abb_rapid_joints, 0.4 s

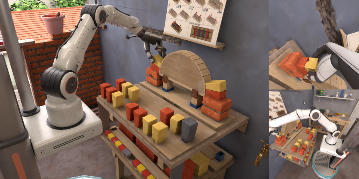R joints -29 44 65 -68 66 25, 787 222 213, 1 -49 -87, 100 0 1, 55, tips 22 27 177, 34 103 178, 9 103 178, -15 60 79, -31 59 72. Torso joints 538. Base. Camera -155 -823 709, 52 72 -46, 81 -58 -1
MoveAbsJ [-28.8,44.4,65.4,-68.1,65.8,25.1], vmax, fine, tool0;
g_MoveTo 55.3;
Set_thumb [21.9,26.8,176.7];
Set_index [33.5,103.4,178.5];
Set_middle [9.0,103.5,178.3];
Set_ring [-14.5,60.5,79.4];
Set_little [-31.3,59.3,72.2];
Set_torso [538.3];
Set_base [0.0,0.0,0.0];

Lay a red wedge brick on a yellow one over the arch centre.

MoveAbsJ [-30.5,42.4,66.0,-66.0,63.1,27.5], vmax, fine, tool0;
g_MoveTo 69.2;
Set_thumb [21.8,20.8,176.7];
Set_index [33.3,111.7,178.5];
Set_middle [9.0,111.8,178.3];
Set_ring [-14.3,57.9,87.7];
Set_little [-30.6,56.8,78.6];
Set_base [-0.1,-0.1,0.0];
